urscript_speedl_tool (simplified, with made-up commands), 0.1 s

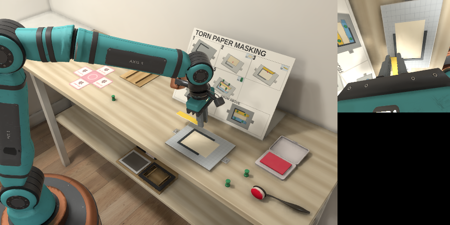R 92 740 867, 9 99 4, -57 8 -81, 17. Camera 808, -2 63 78, 100 4 0

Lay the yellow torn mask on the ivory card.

speedl(in_tool([0.199, 0.076, 0.065, 0.00, 0.00, 0.00]), a=5)
rq_move(217)
